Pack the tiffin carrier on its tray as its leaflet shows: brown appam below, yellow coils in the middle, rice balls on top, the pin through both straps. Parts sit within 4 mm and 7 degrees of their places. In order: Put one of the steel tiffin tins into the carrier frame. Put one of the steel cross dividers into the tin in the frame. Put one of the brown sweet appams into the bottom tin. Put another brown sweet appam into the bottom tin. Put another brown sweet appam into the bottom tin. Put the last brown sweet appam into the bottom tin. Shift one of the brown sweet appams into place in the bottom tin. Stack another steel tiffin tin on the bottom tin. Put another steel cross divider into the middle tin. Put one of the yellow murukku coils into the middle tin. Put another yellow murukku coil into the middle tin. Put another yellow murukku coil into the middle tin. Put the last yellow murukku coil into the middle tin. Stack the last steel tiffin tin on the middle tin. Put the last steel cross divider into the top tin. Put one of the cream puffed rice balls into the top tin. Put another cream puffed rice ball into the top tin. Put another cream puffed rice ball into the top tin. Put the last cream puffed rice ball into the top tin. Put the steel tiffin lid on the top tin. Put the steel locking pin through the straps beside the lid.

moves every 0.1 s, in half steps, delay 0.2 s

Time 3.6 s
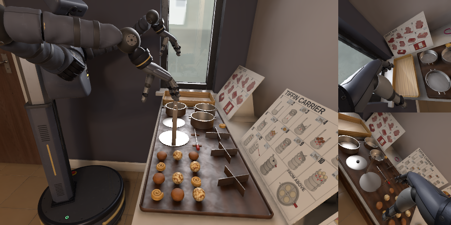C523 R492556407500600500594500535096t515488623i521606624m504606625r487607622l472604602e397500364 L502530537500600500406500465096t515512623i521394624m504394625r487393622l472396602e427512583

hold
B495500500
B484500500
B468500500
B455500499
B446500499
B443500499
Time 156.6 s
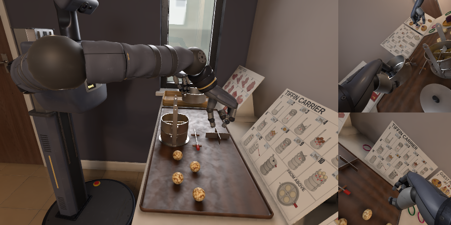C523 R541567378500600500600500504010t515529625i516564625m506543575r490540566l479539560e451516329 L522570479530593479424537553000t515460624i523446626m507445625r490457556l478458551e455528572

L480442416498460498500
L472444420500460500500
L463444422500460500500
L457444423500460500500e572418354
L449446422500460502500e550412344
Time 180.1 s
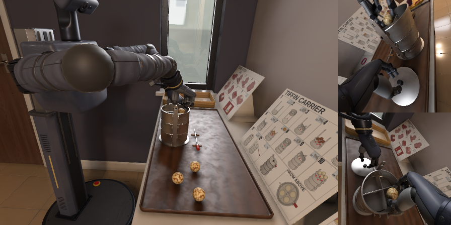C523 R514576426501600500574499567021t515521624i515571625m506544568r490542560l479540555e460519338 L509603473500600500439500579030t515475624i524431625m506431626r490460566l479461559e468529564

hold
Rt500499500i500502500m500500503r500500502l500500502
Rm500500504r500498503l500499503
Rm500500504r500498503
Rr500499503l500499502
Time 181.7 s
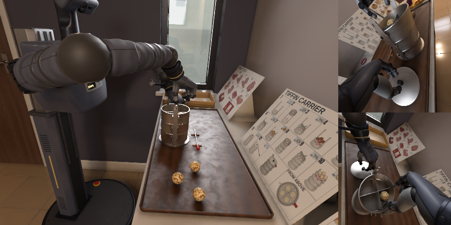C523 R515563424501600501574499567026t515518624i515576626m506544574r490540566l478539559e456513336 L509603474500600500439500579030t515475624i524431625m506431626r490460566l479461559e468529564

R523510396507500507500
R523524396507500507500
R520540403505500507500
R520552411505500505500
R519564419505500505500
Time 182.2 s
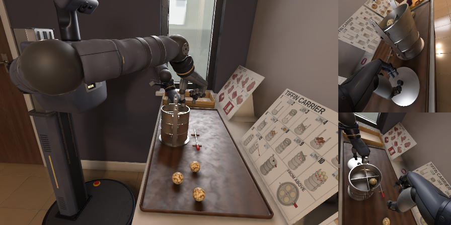C523 R520561400495600507574499567027t514518624i515576626m506544574r490540566l478539559e447521325 L509603473500600500439500579030t515475624i524431625m506431626r490460566l479461559e468529564

R517576430505500505500e483540483
R513588442e488540488
R510596457502500502500e493542493
R507598472e498544498
R503596483500500502500e498542500
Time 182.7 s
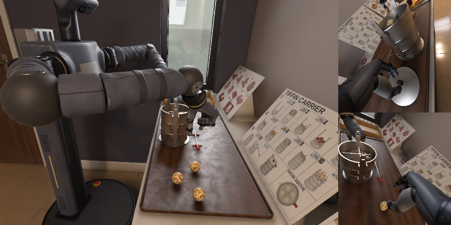C523 R524581382491599511574499567027t514518624i515576626m506544574r490540566l478539559e443533320 L509603473500600500439500579030t515475624i524431625m506431626r490460566l479461559e468529564

R500578492e503532504
R499554496
R500526500
hold
hold
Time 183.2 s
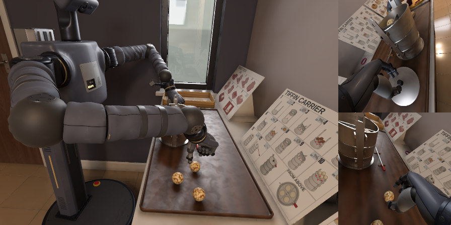C523 R525601378490599512574500567027t514518624i515576626m506544574r490540566l478539559e443541321 L509603473500600500439500579030t515475624i524431625m506431626r490460566l479461559e468529564

hold
hold
R504514497
R506528497
R504534499
R500528502
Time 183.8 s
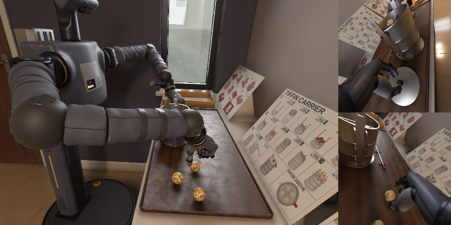C523 R525604378490599512574500567027t514518624i515576626m506544574r490540566l478539559e444542322 L509603473500600500439500579030t515475624i524431625m506431626r490460566l479461559e468529564

R498516502
hold
R500500500
Rt500504500i500495500
Rt500505500i500494500
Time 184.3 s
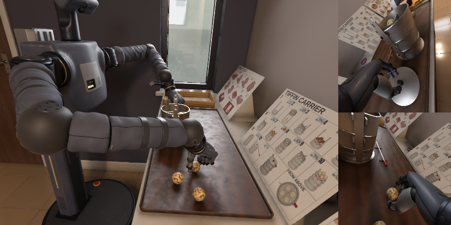C523 R526609378490599512574499567027t515518624i515576626m506544574r490540566l478539559e444544322 L509603473500600500439500579030t515475624i524431625m506431626r490460566l479461559e468529564

Rt500505500i500494500
Rt500504500i500494500
Rt501500500i500498500
Rt501504499i501494498m500500499r500501499l500500499
Rt501505499m500500497r500500497l501500497
Rt500507499i501494499
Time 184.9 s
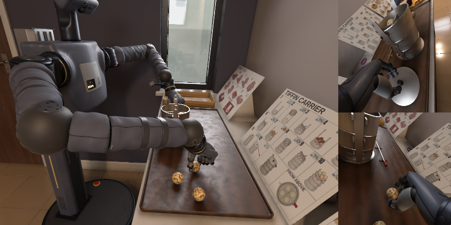C523 R526608378490599512574499567020t515522624i515570626m506544574r490540566l478539559e444544322 L509603473500600500439500579030t515475624i524431625m506431626r490460566l479461559e468529564

Rm500500497r500500497l501500497
Rm500500497r500500497
Rm500500497l500501498
R500496500
R500484500m500500497r500501499l500501499
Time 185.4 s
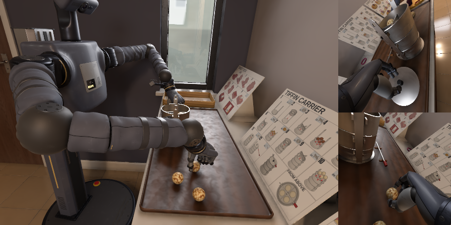C523 R526609378490599512574499567019t515523624i515569626m506544569r490540561l479539555e444544322 L509603473500600500439500579030t515475624i524431625m506431626r490460566l479461559e468529564

R500468500
R500444500
R500422502r499501499e497464494
R501404506e499452496
R500398512e502454498
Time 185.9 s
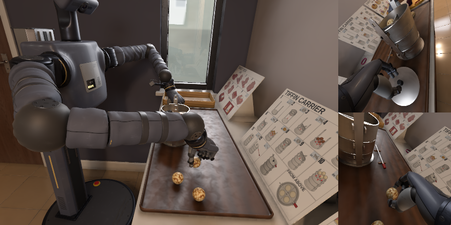C523 R526599378490599512574499567019t515523624i515569626m507544566r491541560l479541554e443539321 L509603473500600500439500579030t515475624i524431625m506431626r490460566l479461559e468529564

R502398522e507456505 Le500498500
R505402536e517458513
R509420557e527460523
R511442577e537468532
R508468594e540474537
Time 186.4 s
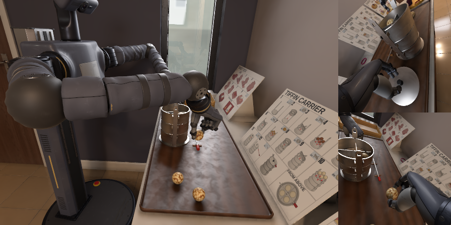C523 R527573384490599512574499567019t515523624i515569626m507544566r490541559l479541554e446527323 L509603473500600500439500579030t515475624i524431625m506431626r490460566l479461559e468528564

R501482604e540480539
R487492602e533480536
R474488601e527474534
R459492595
R446490590
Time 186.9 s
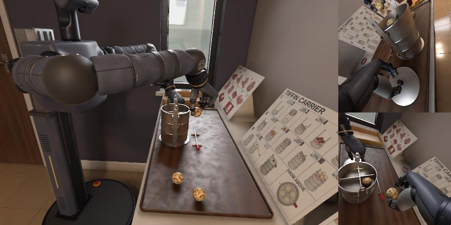C523 R526566410490599512574500567019t515523624i515569626m507544566r490541559l479541554e456521334 L509604473500600500439500579030t515475624i524431625m506431626r490460566l479461559e468528564

R434492582
R429496575e508472519
R431516564502500500500e507478517
R439536552
R463546531
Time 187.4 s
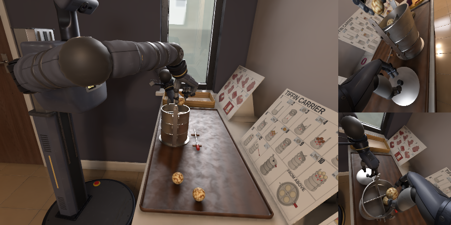C523 R510565432490599512574499567019t515523624i515569626m507544566r490541559l479541554e459514339 L509603473500600500439500579030t515475624i524431625m506431626r490460566l479461559e468528564

R486546513
R496536503
R498524500
R500512500
hold
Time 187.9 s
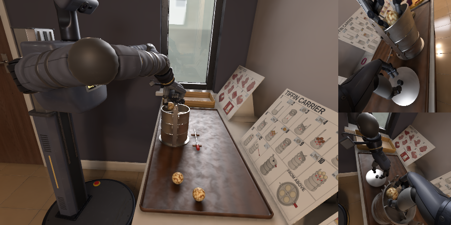C523 R503576438490599512574499567019t515523624i515569626m507544566r490541559l479541554e462518341 L509603473500600500439500579030t515475624i524431625m506431626r490460566l479461559e468528564

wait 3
R500498498
Rt501505499i500495499
Rt500502500i500498500
Rt500499500i500501500
Rt500498500i501502500
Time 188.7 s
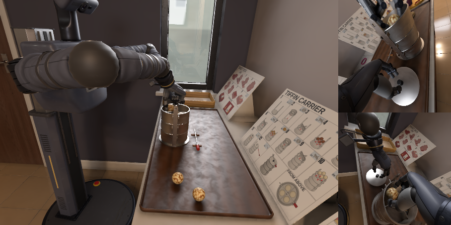C523 R503576438490599512574499567019t515523624i515569626m507544566r490541559l479541554e462518341 L509603473500600500439500579030t515475624i524431625m506431626r490460566l479461559e468528564

Rt500497500i500503500
Rt500496500i500504500
Rt500498500m500500503r500500502l500500502
Rm500500505r500500503
Rm500500506r500500503l500500503
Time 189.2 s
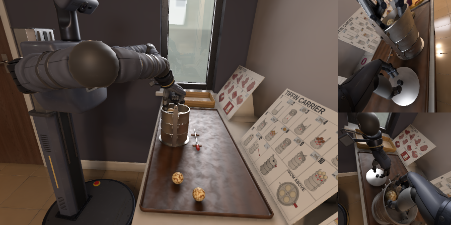C523 R503576438490599512574499567025t515519624i515574626m507544566r490541559l479541554e462518341 L509603473500600500439500579030t515475624i524431625m506431626r490460566l479461559e468528564

Rm500500505r500500502
Rr500500502l500500502
Rr500500502
Rr500500502
Rl500499501
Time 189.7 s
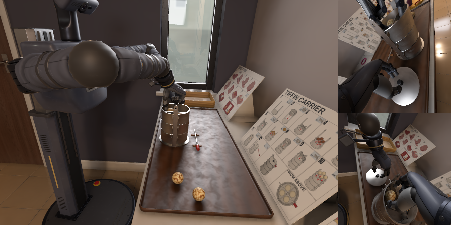C523 R503576438490599512574499567026t515518624i515575626m507544574r490541564l478541558e462518341 L509603473500600500439500579030t515475624i524431625m506431626r490460566l479461559e468528564

Rr500499501
R500494500r500499501l501499501
R498468498
R492442491498502500500t501499500i500501500
R470436473498508498500e467456476
R446448453498516498500t500499500e449458459
R438478430496522499500e436474443
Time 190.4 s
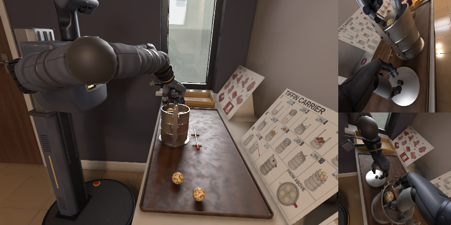C523 R502568437490599512575499566026t515518624i515575626m507544574r490540566l479539559e458512338 L509604474500600500439500579030t515475624i524431625m506431626r490460566l479461559e468528564

R443506417494526499500e433492439
R463528411494528499500e436510441
R484538407494528499500e439522445
R501548408494528499500e444530450
R513552410494528499500e451534458
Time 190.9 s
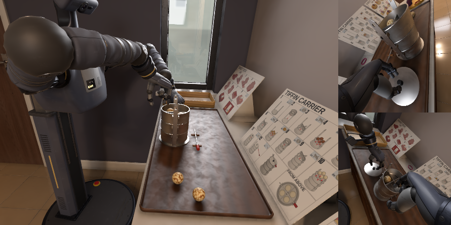C523 R489567417495599510588500548027t515518624i515576626m507544574r490540566l479539559e441512323 L509603473500600500439500579030t515475624i524431625m506431626r490460566l479461559e468528564

R522554412494526499500e457532465
R528554413494526499500
R531554417496526499500
R533556418495524497500
R538556420493524497500
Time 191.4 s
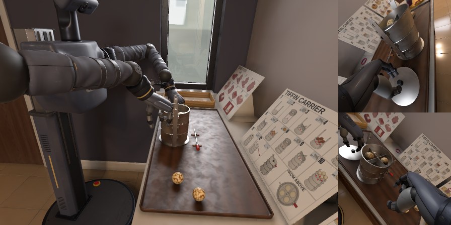C523 R495581393498600506597501525027t515518624i515576626m507544574r490540566l479539559e430521314 L509603473500600500439500579030t515475624i524431625m506431626r490460566l479461559e468528564

R540556421494524499500
R540554423496522499500e493518495
R537552428495522497500
R530540441495518497500
R519528460496512499500
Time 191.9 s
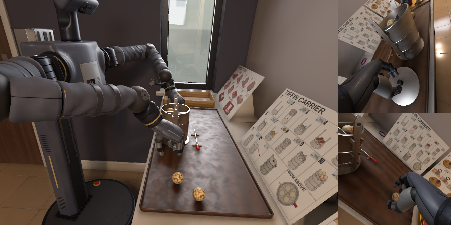C523 R505596371500600502600500503027t515518624i515576626m507544574r490540566l479539559e426528312 L509603473500600500439500579030t515475624i524431625m506431626r490460566l479461559e468528564

R510514480
R503506493500502500500
R500500500
hold
hold
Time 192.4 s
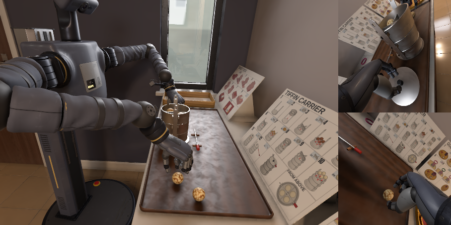C523 R509602363501600500600499496027t515518624i515576626m507544574r490540566l479539559e426529312 L509603473500600500439500579030t515475624i524431625m506431626r490460566l479461559e468528564

hold
R500514502
R502528502
R502534500
R502528498
R500516500
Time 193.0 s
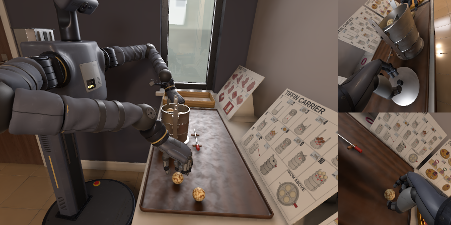C523 R509605364501600500600499496027t515518624i515576626m507544574r490540566l479539559e428531312 L509603473500600500439500579030t515475624i524431625m506431626r490460566l479461559e468528564

hold
hold
Rt500505500i500495500
Ri500494500
Rt500505500i500494500
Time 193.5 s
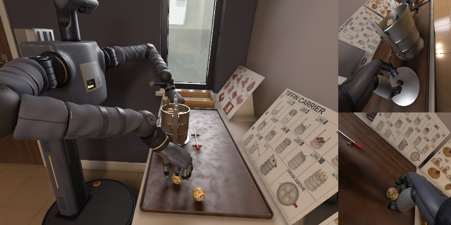C523 R509608364501600500600499496025t515518624i515574626m507544574r490540566l479539559e428532313 L509603473500600500439500579030t515475624i524431625m506431626r490460566l479461559e468528564

Rt500504500i500494500
Rt500500499i500498500
Rt500504499i500494498m500500499r500500499l500500499
Rt500506499m500500497r500500497l500500497
Rt500507499i500494498
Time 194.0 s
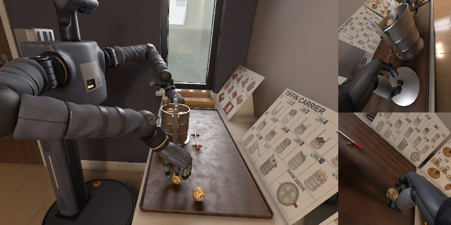C523 R509608364501600500600499496020t515522624i515569626m507544574r490540566l479539559e428532313 L509603473500600500439500579030t515475624i524431625m506431626r490460566l479461559e468528564

Ri501495499m500500497r500500497l501500498
Rm500500497r500500497l501501498
Rm500500497l500501498
R500498500
R500484500t501506499i500494499m500500498r500501498l500500499
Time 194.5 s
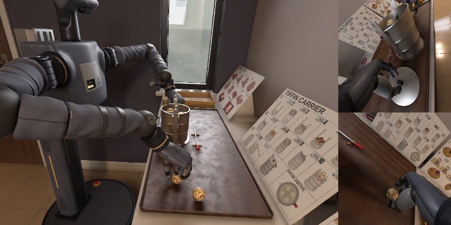C523 R509608364501600500600499496019t515522624i515569625m507544568r490540561l479540555e428532313 L509603473500600500439500579030t515475624i524431625m506431626r490460566l479461559e468528564

R498468502
R492450520500506500500e500476500
R485438539500514500500e514470508
R477434563500520500500e532470516
R470440579498524500500e550472527
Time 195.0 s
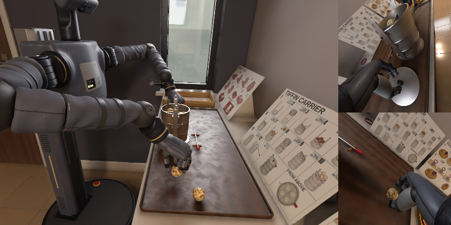C523 R508598368501600500600499491019t515522624i515569625m507544567r490541559l478540554e429528313 L509603473500600500439500579030t515475624i524431625m506431626r490460566l479461559e468528564

R470442587498526500500e567466540
R470444587500526502500e573462551
R470444587500528502500
R470444589500528500500
R472444591500528500500
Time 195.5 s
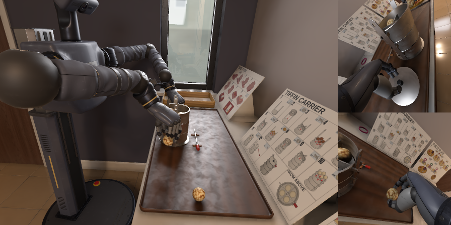C523 R499583390501600500594499467019t515522624i515569625m507544567r490541559l478540554e445519324 L509603473500600500439500579030t515475624i524431625m506431626r490460566l479461559e468528564

R476444590500528500500e573454594
R480446589500530502500e563444604
R487446590500532502500e548428615
R505448589500534502500e529414623
R524460581500534500500e522436614
